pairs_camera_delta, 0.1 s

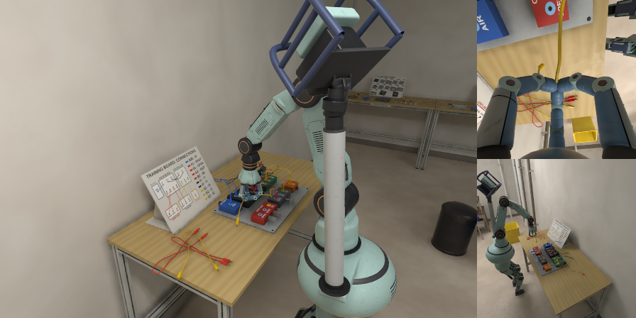R 46 174 1292, 0 92 39, 27 38 -88, 0, tips 0 -7 133, 7 5 133, -5 4 133. Base. Camera 1661, 0 -92 -39

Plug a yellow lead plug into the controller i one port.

position x=+0 y=+0 z=+0 thumb thumb_x=+0 thumb_y=+9 thumb_z=-6 index index_x=-13 index_y=-9 index_z=-10 middle middle_x=+11 middle_y=-8 middle_z=-10
